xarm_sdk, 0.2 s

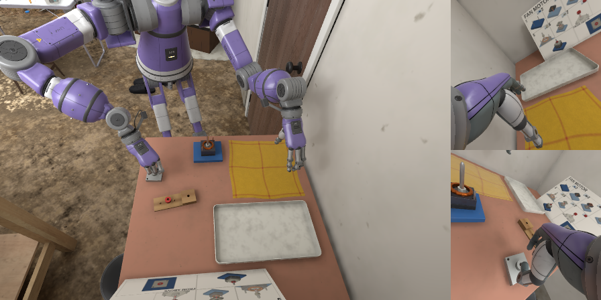R 464 -219 851, 2 1 -100, 94 35 2, 18, tips 17 24 106, 17 70 108, 6 44 74, -10 40 66. L 659 200 961, 0 0 -100, -99 17 0, 96, tips 15 12 123, 21 -106 124, 4 -106 125, -13 -107 122. Base. Camera 960 -206 1564, -52 30 -80, 43 90 6
right.set_servo_cartesian([464.4, -219.2, 851.1, 178.7, 0.2, 110.5])
right.set_gripper_position(158)
right.move_thumb(16.5, 24.0, 106.2)
right.move_index(17.0, 70.1, 107.6)
right.move_middle(6.5, 43.6, 74.4)
right.move_ring(-10.0, 40.2, 65.7)
left.set_servo_cartesian([658.7, 200.1, 961.5, -180.0, 0.1, -99.8])
left.set_gripper_position(850)
left.move_thumb(15.0, 12.0, 123.1)
left.move_index(21.1, -105.7, 124.2)
left.move_middle(4.0, -106.2, 125.3)
left.move_ring(-12.5, -106.9, 121.5)
base.move(0.0, 0.0, 0.0)

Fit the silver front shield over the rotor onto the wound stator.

right.set_servo_cartesian([465.0, -228.7, 843.6, 178.7, 0.1, 111.1])
right.set_gripper_position(154)
right.move_index(16.8, 69.8, 107.6)
right.move_middle(6.2, 43.6, 73.8)
right.move_ring(-10.0, 40.3, 65.5)
left.set_servo_cartesian([658.8, 200.2, 961.3, -180.0, 0.2, -99.8])
base.move(0.0, -0.1, 0.0)
